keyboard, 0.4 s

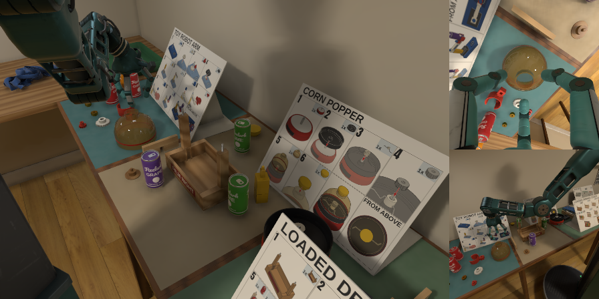R -298 505 950, 0 100 -1, -83 0 -56, 62, tips 0 -39 153, 34 20 152, -34 20 153. Base. Camera 1455, -1 60 80, 100 1 0

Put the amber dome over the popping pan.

> a24 f18 w15 i1 q4
